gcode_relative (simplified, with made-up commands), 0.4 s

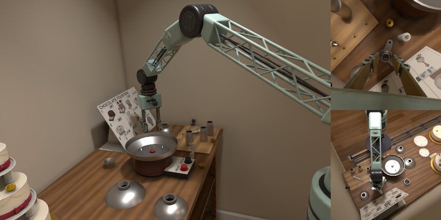R 880 -489 60, 0 0 -100, 77 64 0, 51. Camera 286 708 665, 37 -87 -33, -93 -36 -7

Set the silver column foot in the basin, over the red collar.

G91 G1 X0.0 Y0.0 Z0.0 A0.0 B0.0 C0.0 S23.3
